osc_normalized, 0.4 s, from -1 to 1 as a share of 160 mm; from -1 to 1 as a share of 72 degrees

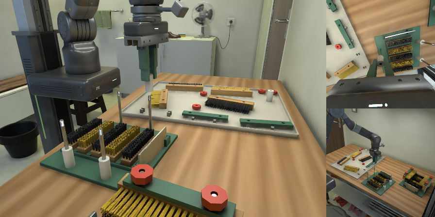R 489 -303 169, 0 0 -100, -23 -97 0, 19. Base. Camera 693 -799 301, -30 88 -38, 95 32 -1

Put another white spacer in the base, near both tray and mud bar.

[0.001, 0.005, -0.086, 0.000, 0.000, 0.000, 0.80, 0.000, 0.000, 0.000]
